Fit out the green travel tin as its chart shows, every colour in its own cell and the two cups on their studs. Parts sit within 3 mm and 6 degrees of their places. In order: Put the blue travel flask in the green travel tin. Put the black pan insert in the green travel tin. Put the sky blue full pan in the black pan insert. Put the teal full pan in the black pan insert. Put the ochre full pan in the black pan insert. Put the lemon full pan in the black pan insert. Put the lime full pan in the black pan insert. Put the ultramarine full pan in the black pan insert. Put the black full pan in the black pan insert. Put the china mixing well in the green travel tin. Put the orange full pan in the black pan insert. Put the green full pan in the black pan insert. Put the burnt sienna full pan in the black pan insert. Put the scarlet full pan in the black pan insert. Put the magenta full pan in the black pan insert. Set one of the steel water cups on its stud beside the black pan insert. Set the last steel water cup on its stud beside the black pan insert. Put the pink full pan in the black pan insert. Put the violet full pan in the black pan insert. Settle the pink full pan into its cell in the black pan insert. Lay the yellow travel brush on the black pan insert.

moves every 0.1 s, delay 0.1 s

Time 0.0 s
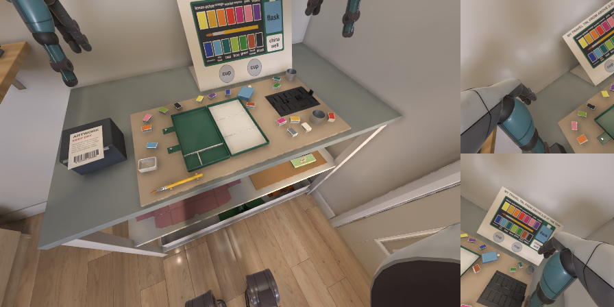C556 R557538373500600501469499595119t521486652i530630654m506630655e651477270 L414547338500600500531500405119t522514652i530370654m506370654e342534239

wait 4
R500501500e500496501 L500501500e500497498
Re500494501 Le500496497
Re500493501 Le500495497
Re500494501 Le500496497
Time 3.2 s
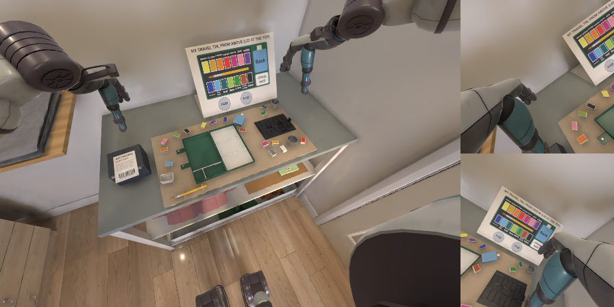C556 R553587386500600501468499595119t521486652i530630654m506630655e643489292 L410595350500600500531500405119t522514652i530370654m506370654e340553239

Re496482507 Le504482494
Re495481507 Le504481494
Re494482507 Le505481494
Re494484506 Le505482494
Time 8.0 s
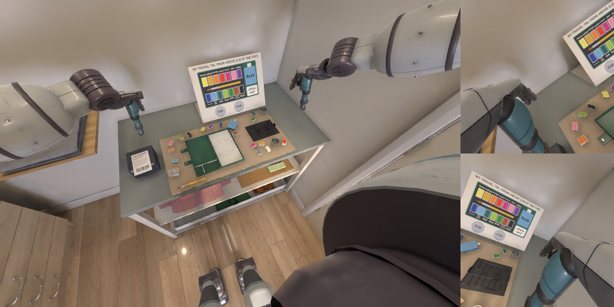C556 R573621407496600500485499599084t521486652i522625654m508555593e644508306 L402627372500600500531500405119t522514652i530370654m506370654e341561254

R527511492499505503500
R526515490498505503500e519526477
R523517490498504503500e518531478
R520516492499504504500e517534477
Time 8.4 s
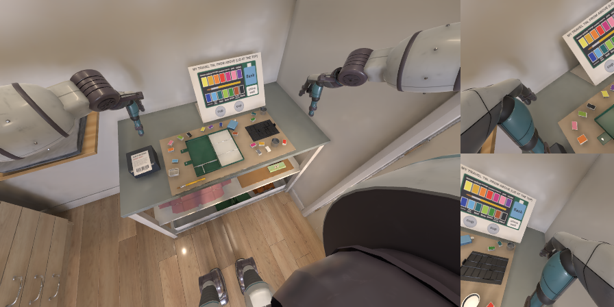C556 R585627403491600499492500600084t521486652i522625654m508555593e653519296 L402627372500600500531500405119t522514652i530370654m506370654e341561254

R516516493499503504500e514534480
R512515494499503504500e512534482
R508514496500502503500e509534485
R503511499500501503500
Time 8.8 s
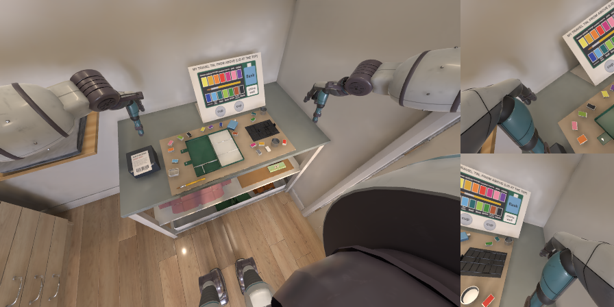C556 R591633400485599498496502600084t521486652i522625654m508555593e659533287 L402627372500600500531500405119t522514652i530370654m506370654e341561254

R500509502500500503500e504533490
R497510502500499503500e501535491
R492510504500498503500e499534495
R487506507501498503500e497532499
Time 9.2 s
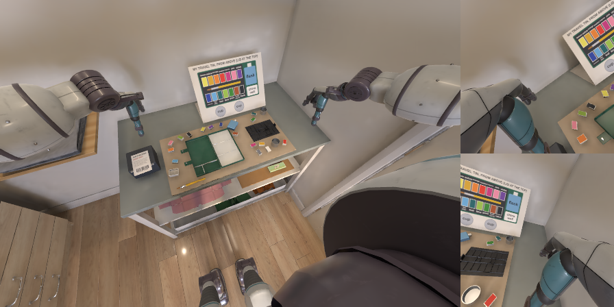C556 R591638400481598498496501600084t521486652i522625654m508555593e661547283 L402627372500600500531500405119t522514652i530370654m506370654e341561254

R484510505500497504500e495533501
R481513505500496504500e493534503
R477508508501495503500e491532505
R474513506500494502500e488535508
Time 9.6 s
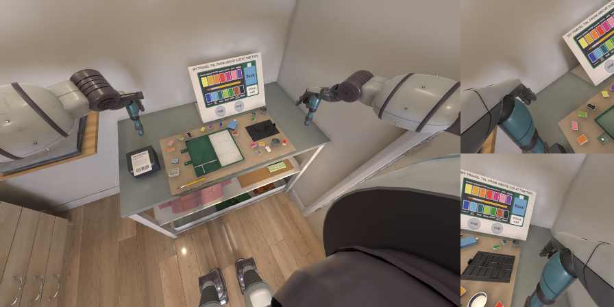C557 R584641403476597497491501600084t521486652i522625654m508555593e659561283 L402626373500600500531500405119t522514652i530370654m506370654e341561254

R470514507500493502500e486534511
R466515506500492501500e484534513
R463517506501490500500e481534515
R459517506501488500500e478533517
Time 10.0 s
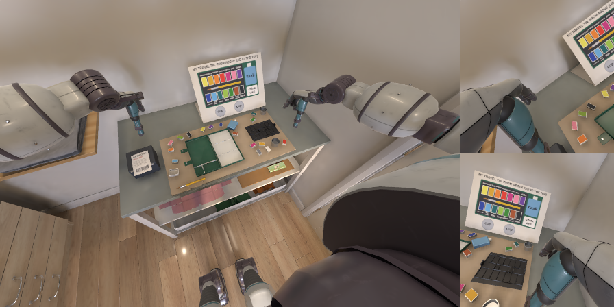C556 R571648405475597494480501598084t521486652i522625654m508555593e653575287 L402627372500600500531500405119t522514652i530370654m506370654e341561254

R456516506501487499500e475531520
R453518505501486498500e473530521
R451516504502486498500e472528522
R449513504502485498500e470525523
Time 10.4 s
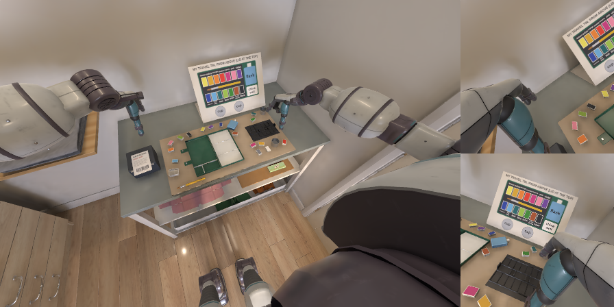C556 R552655408478597490461500592084t521486652i522625654m508555593e642589296 L402627372500600500531500405119t522514652i530370654m506370654e341561254

R448510503502484498500e469522524
R447507504503484498500e468518525
R448506502503485497500e468516524
R449502502504485497500e469513524
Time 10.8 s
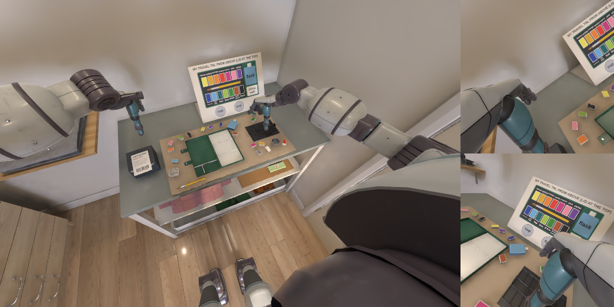C556 R533659409483598489444499583084t521486652i522625654m508555593e629598306 L402626372500600500531500405119t522514652i530370654m506370654e341561254

R451500502504485498500e469510523
R453499501504485498500e470507522
R456496501504486498500e471505521
R459496500504487497500e472504519
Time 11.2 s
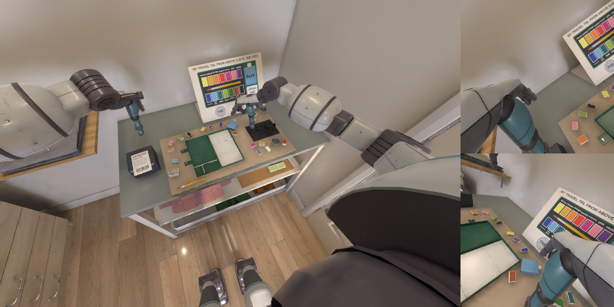C557 R511659409490599492425498566084t521486652i522625654m508555593e616603315 L402626372500600500531500405119t522514652i530370654m506370654e341561254

R462496499503488497500e474503518
R464493500504489498500e476500516
R468494499504490498500e479500514
R472494499503491499500e481499512
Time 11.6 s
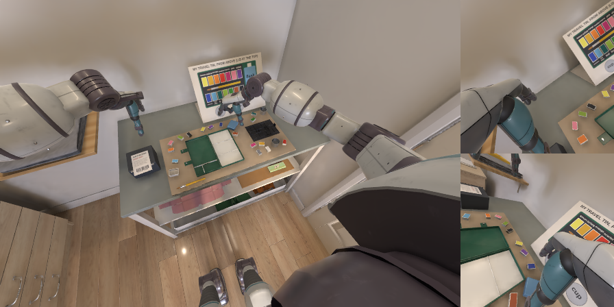C557 R495658409495600496415498553084t521486652i522625654m508555593e605604323 L402627372500600500531500405119t522514652i530370654m506370654e341561254

R477495499502492499500e483499511
R480495500503494499500e486499509
R484496500502495499500
R487497499501496499500
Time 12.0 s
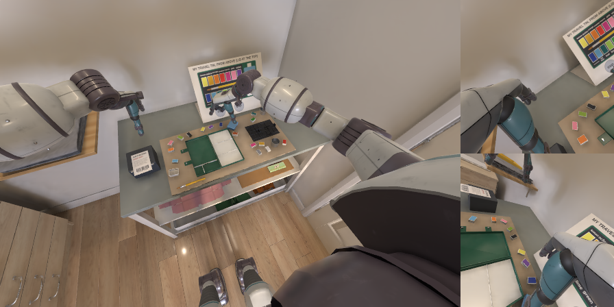C556 R486656409498600500410498543084t521486652i522625654m508555593e598603328 L402627372500600500531500405119t522514652i530370654m506370654e341561254

R492497500501497499500
R496499500
hold
hold
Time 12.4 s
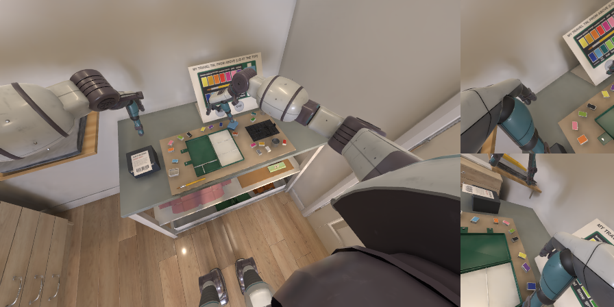C556 R483655409499600500408499540084t521486652i522625654m508555593e595603329 L402627372500600500531500405119t522514652i530370654m506370654e341561254

hold
Li499500500m500502500
Li497500500m500524498
Li494500500m500553482
Li493500499m502568454
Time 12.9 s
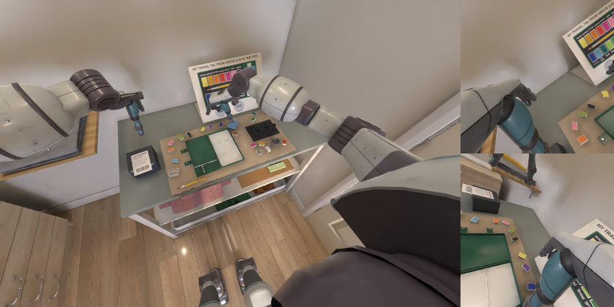C556 R483655409499600500408499540084t521486652i522625654m508555593e595603329 L402626372500600500531500405116t522514652i528370653m506383654e341561254

Lm503551448
Lm502524461
hold
Lm500502492
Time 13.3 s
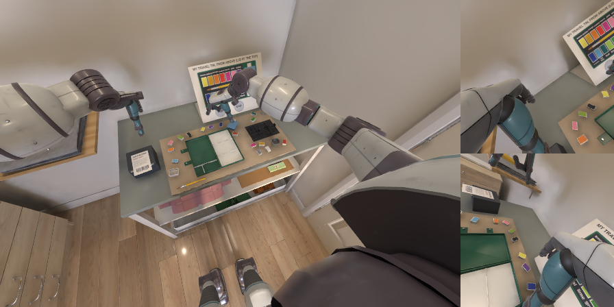C556 R483655409499600500408499540084t521486652i522625654m508555593e595603329 L402626372500600500531500405084t522514652i522374654m508445600e341561254

Lm500500494
hold
L500501499
L501502498
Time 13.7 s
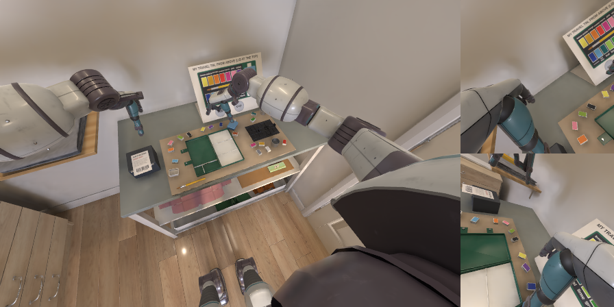C556 R483655409499600500408499540084t521486652i522625654m508555593e595603329 L402626372500600500531500405083t522514652i522374654m508446593e341561254

L501504497500500499500
L501505496e500508496
L501506495500500499500e500511494
L502507493500500499500e500511493
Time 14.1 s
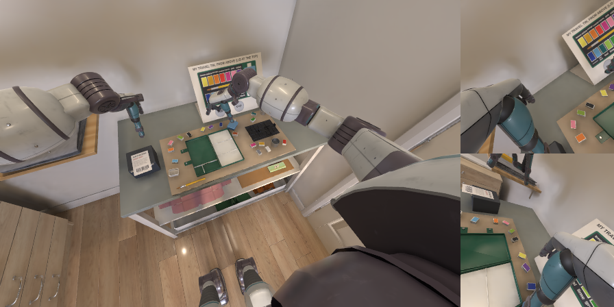C556 R483655409498600500408499540084t521486652i522625654m508555593e595603329 L403628371501600500531499405083t522514652i522374654m508446593e341562253

L503508492500500498500e499511492
L503510490e499513490
L502512489500501498500e499516489
L502510489500500498500e499516487
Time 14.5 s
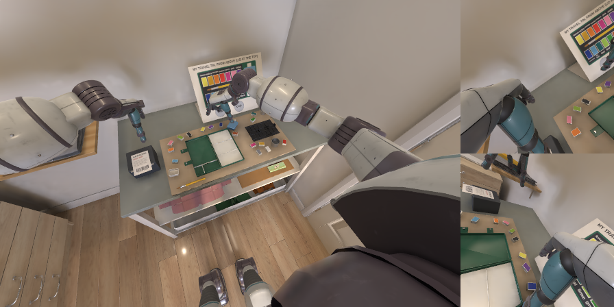C556 R483655409499600500408499540084t521486652i522625654m508555593e595603329 L404632367503600500531499405083t522514652i522374654m508446593e341567249

L502512487500500498500e500517486
L501512486500500498500e500517484
L500512485500500498500e500517482
R500501499 L500513484500500498500e500518481
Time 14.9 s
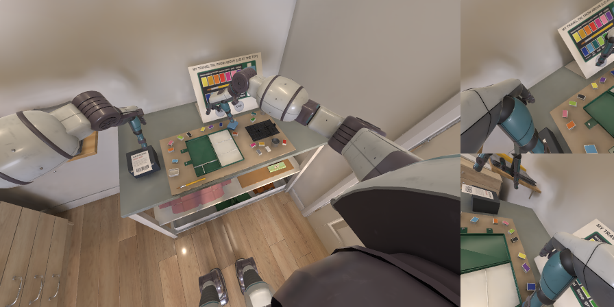C556 R483655409498600500408498540084t521486652i522625654m508555593e595603329 L405637362506600500531498405083t522514652i522374654m508446593e341574244

L500513483500499498500e500518480
L499514482500499498500e500518479
L497513481500499498500e500517477
L496512480e500516476
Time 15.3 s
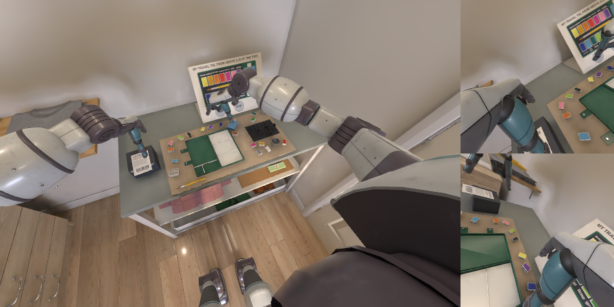C556 R483655409498600500408499540084t521486652i522625654m508555593e595603329 L405641356509600500531497405083t522514652i522375654m508446593e341582235

L495512479500499499500e501515475
L495512479500499499500e501514474
L494511479500498500500e502513474
L494511478500498500500e502512473
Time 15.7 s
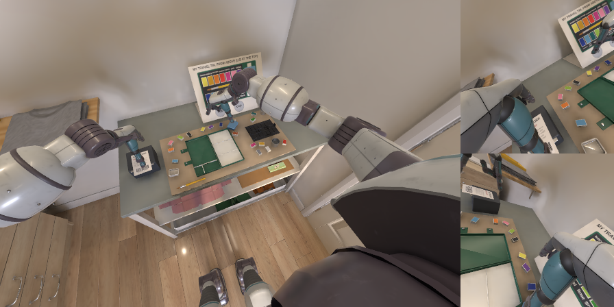C556 R483655409498600500408498540084t521486652i522625654m508555593e595603329 L402647346511599500533497406083t522514652i522375654m508446593e341588225

L493510477e501511473
L492509477500499500500e501509473
L492508477500498501500e502508473
L491506479e502505474
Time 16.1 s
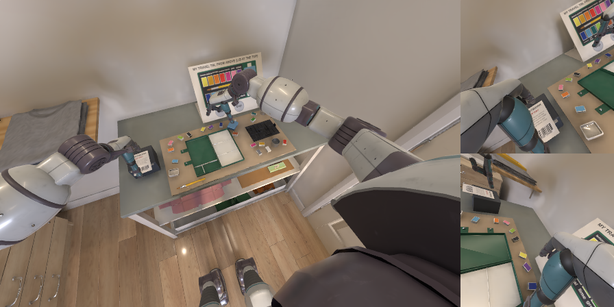C556 R483655409499600500408499540084t521486652i522625654m508555593e595603329 L400650337511599500534497406083t522514652i522375654m508446593e342592213

L492508477500499501500e503505474
L491508477499499502500e502504475
L491504479500499502500e502502477
L492503480500499502500e502501478
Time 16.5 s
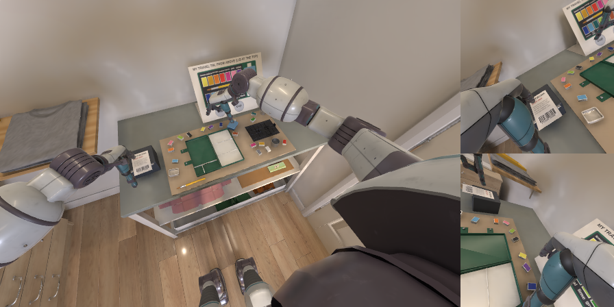C556 R483655409498600500408498540084t521486652i522625654m508555593e595603329 L396653327509600501537498407083t522514652i522375654m508446593e343594202

L492505480499499502500e502501479
L492502482499499502500e501499480
L492502482499499502500e501498481
L494503483500499502500e501498482
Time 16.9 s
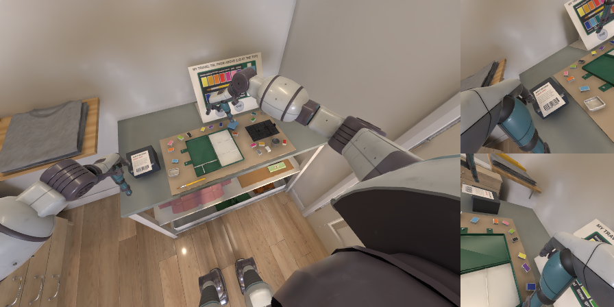C556 R483655409498600500408498540084t521486652i522625654m508555593e595603329 L392654319506600501538498408083t522514652i522375654m508446593e343594193

L494502485500500502500e502498484
L494501486499500503500e501497486
L495500487e501497488
L496501488500500502500e501497489
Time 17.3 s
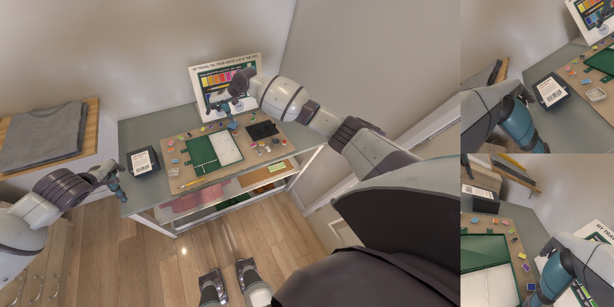C556 R482654410498600501408498540084t521486652i522625654m508555593e595603330 L389655313503600500539499408083t522514652i522375654m508446593e344593186

L496501490e501498490
L496498493500500502500e501498492
L497500493e501498494
L498499495e500498495
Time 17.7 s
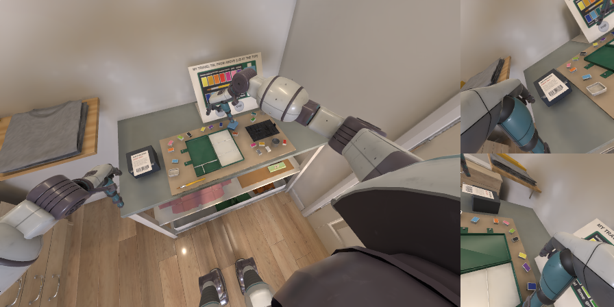C556 R483655409499600500408499540084t521486652i522625654m508555593e595603329 L388655309501600501539500408083t522514652i522375654m508446593e344592181

L499501495e501499497
hold
L499499500500500501500
hold
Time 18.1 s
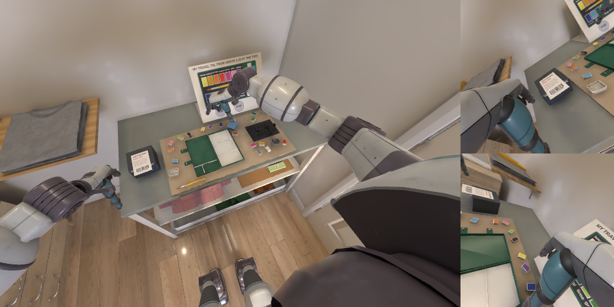C556 R483654409498600501408498540084t521486652i522625654m508555593e595603330 L387654308500600500539500408083t522514652i522375654m508446593e344591180

hold
hold
R505505503t500502501i499497501 L492497498t500498501i499503501
R512512505t500505501i499494500 L481495495t500495501i499506500
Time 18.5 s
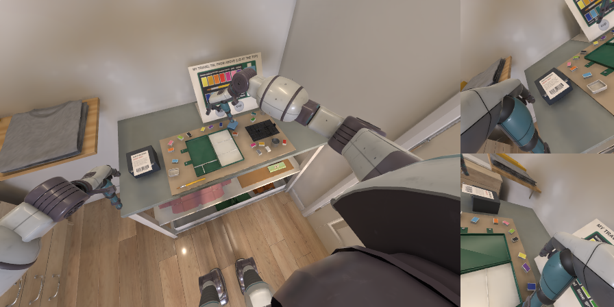C556 R483655409498600500408498540084t521486652i522625654m508555593e595603329 L387655307500600500538500408083t522514652i522375654m508446593e344591180

R523521509501500500500t500509501i499491500 L465495492t500491501i500509500
R530528513t500511501i500491499 L452497490500500499500t500489501i500509499
R532531514t500512501 L447500489t500488501
R528529513i500495499 L451502490i500505499
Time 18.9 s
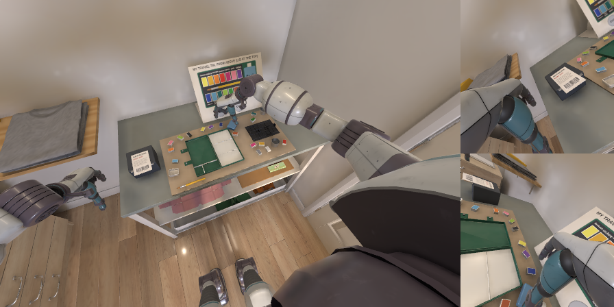C556 R493664414499600501408498540067t522497655i521613655m508555593e598604327 L371653304500600500538500408067t522503655i522387655m508446593e339576175

R518523509501500501500t500504498i500493500 L465505493t500496498i500507500
R508516504t500505499i500490497 L479506496t500495499i500510496
R502509500t500508500i501489491 L490505498t500492500i501511491
R500503500t500509499i502489486 Lt500491499i502511486
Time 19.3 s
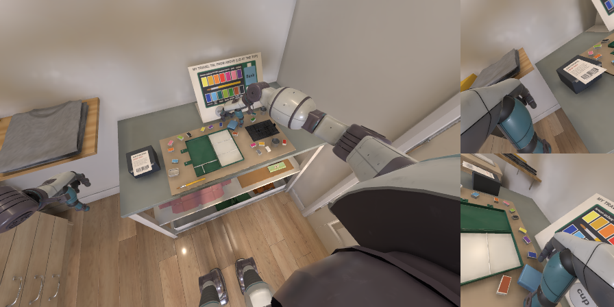C557 R499673417498600502408497540054t522505653i521603653m508555593e599607324 L358655301501600500539500408054t522495653i522397653m508446593e335559173

Rt501511493 Lt500489493i502509485
Rt501511486i501497492 Lt501489486i502509489
Rt502511482i501498494 L500500500499500500500t502489482i502509495
Rt501511495i501494496m500500499 L500500500t502492486i501503499
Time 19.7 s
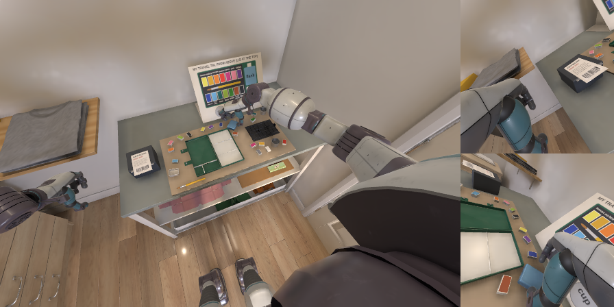C556 R499673417498600502408497540036t523519644i524594639m508555593e599607324 L358655301501600500539500408033t523481644i525410636m508446593e335559173

Rt499498502i500499498m501500500 Lt501492492i501503500
Rt500500496 Lt500491498i500503500
Rt501505493i501496498m500500499 Lt500498502i501506498m500500498
Rt501501494i500501499m499500500 Lt500504500i500502500m501500500
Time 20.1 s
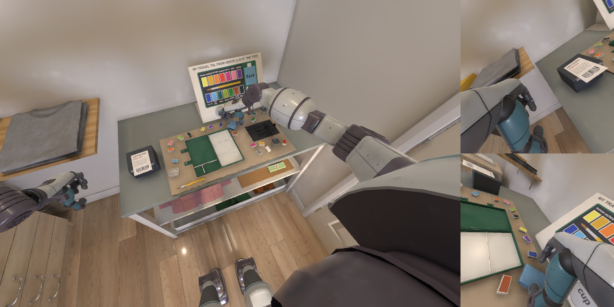C556 R499673417498600502408497540030t523523638i524592636m509555593e599607324 L358655301501600499539499408020t524471634i525415635m508446593e335559173

Rt500499498i500501500 Lt500502499
R502503500m500500501 Lt500497498m500500501
R503507500499499499500
R503511500
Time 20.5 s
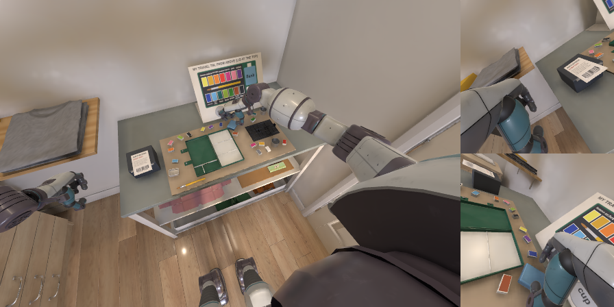C556 R500674417498600502408497540030t524524634i524592636m508555593e599607324 L358655301501600499539499408020t524471633i526416635m509446593e335559173

R500511500 Lt501494498i501507497m500500498
R500509500 L500500500t500499500i500499500m500500501
R500506500 Li500499500m500500501
R500504500 Lm500500501
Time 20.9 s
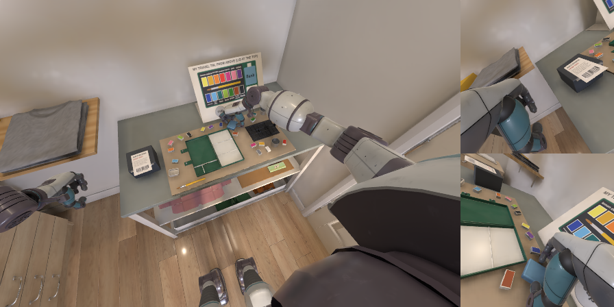C556 R500678417499600501408498539030t524523634i524592636m508555593e597608324 L358655301501600499539499408014t525467632i526418634m508446592e335559173

R500502500
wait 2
Rt500503499i500497499
Rt500505499i500496499
hold
Rt500502500i500499500
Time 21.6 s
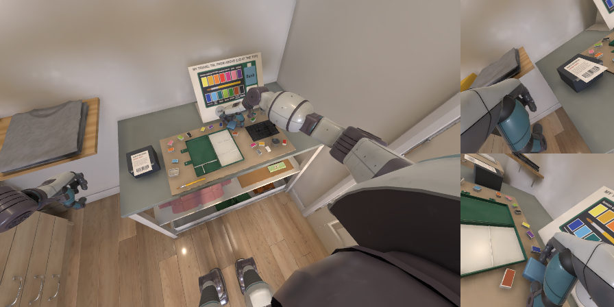C556 R500679417499600501408498539027t524525633i525591635m508555593e597609324 L358655301501600499539499408017t524468633i526416635m508446593e335559173

Rt501506498i501494498m500500497
Rt501510497i501489496m500499496
R500498500t501512497i502487496
R500493500m500500496e504495502
R499487497500501500500t501512497m500500496e508493501
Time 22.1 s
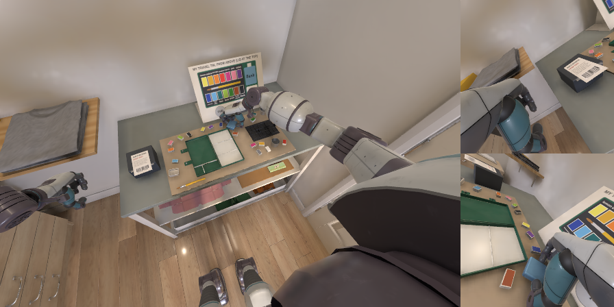C556 R500679417499600501408498539024t524527633i525589634m508554590e597609324 L358655301501600499539499408017t524468633i526416635m508446593e335559173

R497482491500503500500m500500496
R492481479500507500500m500500496
R486484465501511500500
R482490454501514501500i502488496m501500496
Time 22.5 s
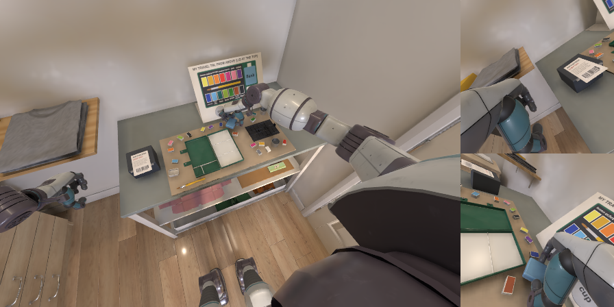C557 R499672413499600501410498544024t524527633i525589635m508554585e602606323 L358655301501600499539499408017t524468633i526416635m508446593e335559173

R480496448501516501500
R479499446501517501500m500500496
R478500446501517501500
R478500446501517501500
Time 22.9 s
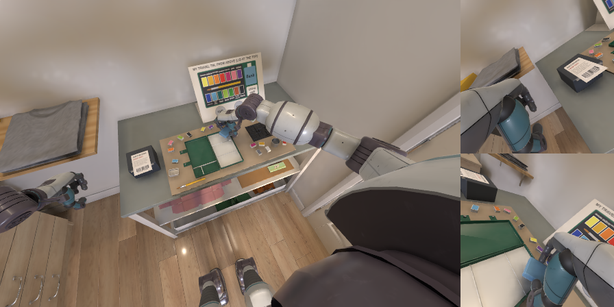C556 R491669392498600503422496562024t524528633i525589635m509554581e608611314 L358655301501600499539499408017t524468633i526416635m508446593e335559173

R478500446501517500500m500502499
R478500445501518500500
R478501445500518500500
R479503448500516500500
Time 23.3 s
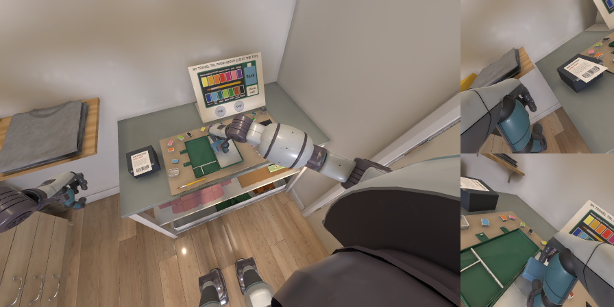C556 R482669370497600505440494580025t524528633i525589635m509556579e605624302 L358655301501600499539499408017t524468633i526416635m508446593e335559173

R481504454501514500500
R485507464501512500500
R491510477500507499500
R495510489500503499500
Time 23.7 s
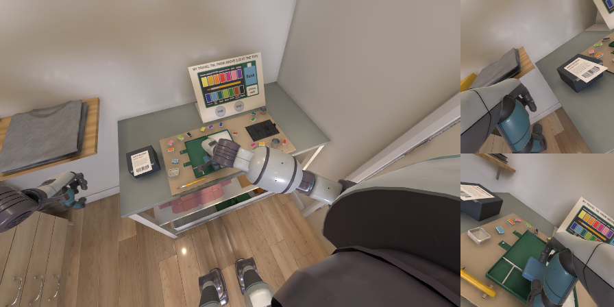C556 R474670351496600507458492591025t524528633i525589635m509556579e597637290 L358655301501600499539499408017t524468633i526416635m508446593e335559173

R498506497
R499503499
hold
hold
